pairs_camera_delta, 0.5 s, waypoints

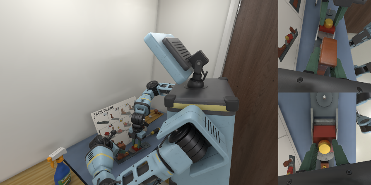R -19 360 1042, -5 93 36, 80 25 -54, 33. L -107 367 963, 55 45 71, 65 30 -70, 22. Base. Camera 760, 6 -93 -36

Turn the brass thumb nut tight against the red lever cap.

R: position x=-3 y=-1 z=-4 | L: position x=-1 y=-2 z=-1 rotation rx=+0.1 ry=-0.2 rz=+0.0 grip=-6
